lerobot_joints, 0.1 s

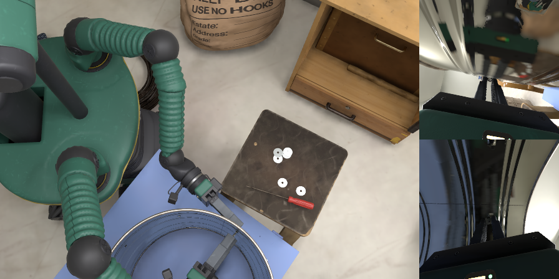R joints 74 51 19 94 64 92 -65, 464 -413 802, 65 76 0, -19 16 97, 16. L joints -23 58 45 100 3 -60 -130, 486 -371 802, 67 -75 -1, 2 3 -100, 13. Torso joints 356. Base. Camera 403 -496 2012, 2 29 -96, 100 -5 0
{"right_j1.pos": 74.3, "right_j2.pos": 51.0, "right_j3.pos": 18.9, "right_j4.pos": 93.7, "right_j5.pos": 64.1, "right_j6.pos": 91.7, "right_j7.pos": -65.2, "right_grip.pos": 14, "left_j1.pos": -22.6, "left_j2.pos": 57.6, "left_j3.pos": 45.4, "left_j4.pos": 100.5, "left_j5.pos": 2.8, "left_j6.pos": -60.0, "left_j7.pos": -130.3, "left_grip.pos": 12, "t1.pos": 355.7, "forward.pos": 0.0, "left.pos": 0.0, "turn_left.pos": 0.0}

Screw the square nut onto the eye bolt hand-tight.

{"right_j1.pos": 71.9, "right_j2.pos": 50.3, "right_j3.pos": 15.6, "right_j4.pos": 93.6, "right_j5.pos": 65.7, "right_j6.pos": 93.4, "right_j7.pos": -37.0, "right_grip.pos": 0, "left_j1.pos": -22.6, "left_j2.pos": 57.6, "left_j3.pos": 45.4, "left_j4.pos": 100.5, "left_j5.pos": 2.7, "left_j6.pos": -59.9, "left_j7.pos": -130.4, "left_grip.pos": 0, "t1.pos": 355.7, "forward.pos": 0.0, "left.pos": 0.1, "turn_left.pos": 0.0}
